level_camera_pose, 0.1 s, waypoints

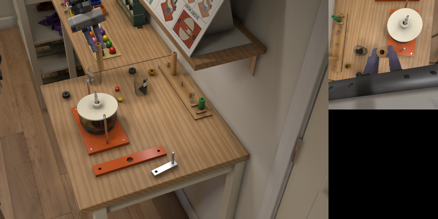R -210 787 1180, 37 82 -44, -77 0 -64, 21. Base. Camera 1028, 1 67 74, 100 -2 0
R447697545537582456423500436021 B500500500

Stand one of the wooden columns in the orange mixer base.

R439694535532582452418499443000
